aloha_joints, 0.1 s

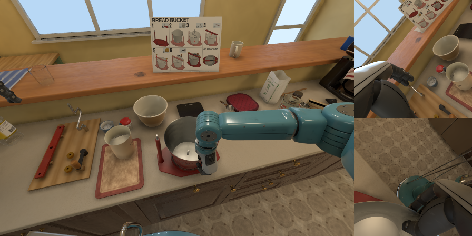R joints 80 22 -102 105 80 -80 -119, 375 -66 132, 47 22 -85, -78 -36 -52, 5, tips 14 37 124, 21 56 126, 1 56 125. L joints -6 69 58 130 86 -108 23, 291 438 424, 0 0 -100, -100 0 0, 96, tips 15 12 123, 24 -105 124, 6 -106 125. Torso joints 484. Base. Head 5 46. Camera 103 6 643, 70 6 -72, 8 -100 0
[-0.111, 1.204, 1.016, 2.274, 1.496, -1.884, 0.401, 1.00, 0.015, 0.012, 0.123, 0.024, -0.105, 0.124, 0.006, -0.106, 0.125, 1.397, 0.378, -1.778, 1.839, 1.397, -1.400, -2.080, 0.05, 0.014, 0.037, 0.124, 0.021, 0.056, 0.126, 0.001, 0.056, 0.125, 0.484, 0.000, 0.000, 0.000, 0.081, 0.799]

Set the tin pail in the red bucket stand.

[-0.110, 1.204, 1.017, 2.275, 1.496, -1.884, 0.401, 1.00, 0.015, 0.012, 0.123, 0.023, -0.106, 0.124, 0.006, -0.106, 0.125, 1.397, 0.378, -1.778, 1.838, 1.396, -1.400, -2.080, 0.28, 0.015, 0.024, 0.124, 0.021, 0.073, 0.124, 0.002, 0.071, 0.124, 0.484, 0.000, 0.000, 0.000, 0.082, 0.799]
